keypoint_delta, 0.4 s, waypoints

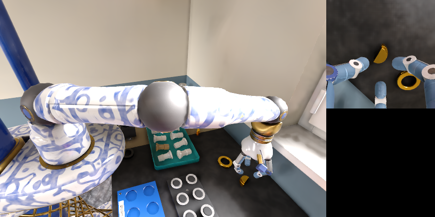R 290 496 378, 1 100 1, -66 0 76, 40, tips 0 -28 147, 24 14 146, -24 14 147. Base. Camera 1354, -1 53 85, 100 3 0

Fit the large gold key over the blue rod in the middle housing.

R496545501497500502504500496t500500500i500500500m500500500 B500500500
